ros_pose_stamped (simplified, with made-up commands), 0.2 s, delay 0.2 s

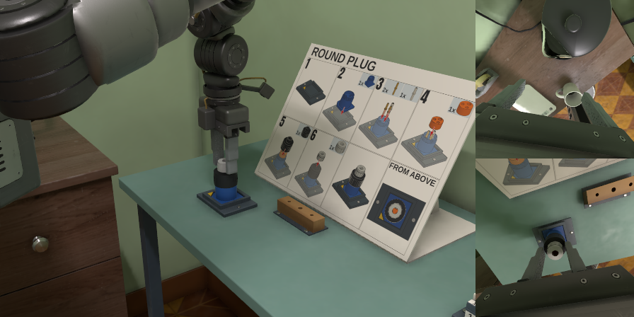R 545 -217 84, 0 0 -100, -57 -82 0, 40. L 436 412 277, 0 0 -100, 0 -100 0, 110. Base. Camera -327 -656 502, 83 39 -39, 42 -91 -2
right_pose: {position: {x: 0.5451, y: -0.2171, z: 0.0837}, orientation: {x: 0.954, y: -0.301, z: 0.000, w: 0.002}}
right_gripper: {position: 0.0402}
left_pose: {position: {x: 0.4355, y: 0.4118, z: 0.2767}, orientation: {x: 1.000, y: 0.000, z: 0.000, w: 0.000}}
left_gripper: {position: 0.1100}
base: {forward: 0.0000, left: 0.0000, turn_left: 0.000}

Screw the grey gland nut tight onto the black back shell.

right_pose: {position: {x: 0.5451, y: -0.2169, z: 0.0832}, orientation: {x: 0.982, y: 0.191, z: 0.001, w: 0.002}}
left_pose: {position: {x: 0.4354, y: 0.4114, z: 0.2766}, orientation: {x: 1.000, y: 0.000, z: 0.000, w: 0.000}}
base: {forward: -0.0001, left: 0.0000, turn_left: 0.000}
